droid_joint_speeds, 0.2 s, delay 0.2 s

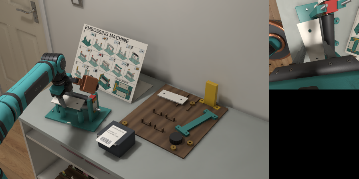R joints -2 -19 115 -3 72 101, 504 10 134, 22 -3 -98, 97 -13 22, 55. Base. Camera -660 -690 1117, 77 26 -58, 29 -96 -3

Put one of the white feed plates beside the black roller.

[0.00, 0.01, 0.01, 0.00, -0.01, 0.00, 0.59, 0.000, 0.000, 0.00]
